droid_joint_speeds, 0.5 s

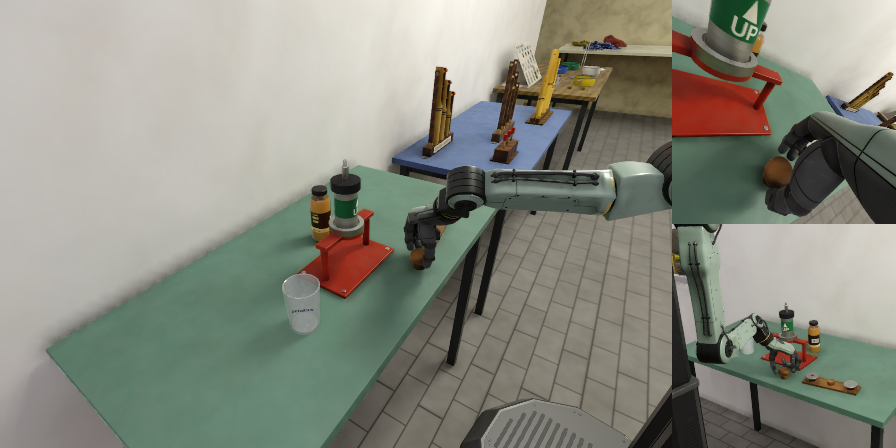R joints -30 -6 93 -34 -72 70, 481 114 860, 0 0 -100, 83 -56 0, 58, tips 19 18 149, 30 95 150, 8 94 150, -14 48 80. Torso joints 839. Camera 94 780 1401, 61 -60 -52, -71 -70 -3

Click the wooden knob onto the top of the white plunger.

[0.00, 0.00, -0.02, 0.00, 0.01, 0.01, 0.64, 0.000, 0.011, 0.000, 0.000, -0.015, 0.000, 0.000, -0.016, 0.000, 0.000, 0.000, 0.000, 0.000]
